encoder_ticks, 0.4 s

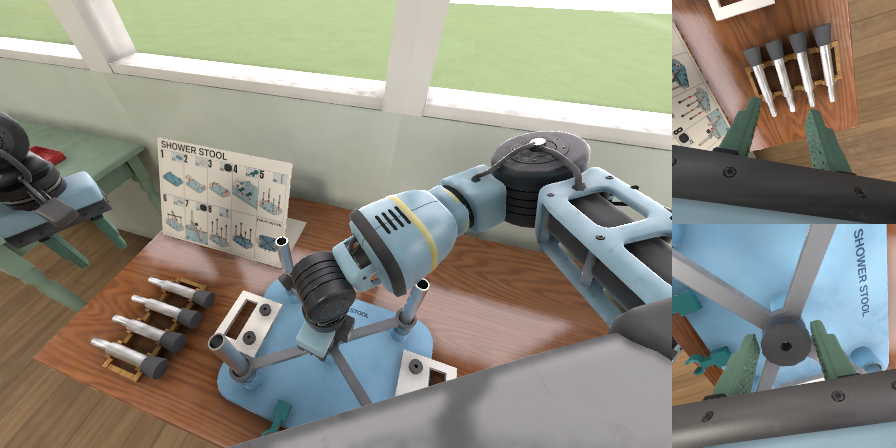R joints 108 19 -111 117 75 -73 -129, 348 -47 129, 1 -2 -100, 77 -64 2, 52. L joints 100 50 -67 97 -96 104 -106, 517 298 303, -1 -1 -100, -48 88 0, 45. Torso joints 441. Base. Camera 171 -19 652, 65 -16 -74, -24 -97 0
3274,2265,784,3381,2898,1214,582,52,3191,2614,1284,3149,959,3236,837,45,441,0,0,2048

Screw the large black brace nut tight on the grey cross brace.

3284,2264,779,3384,2902,1222,522,12,3192,2614,1285,3150,960,3237,838,45,441,0,0,2048
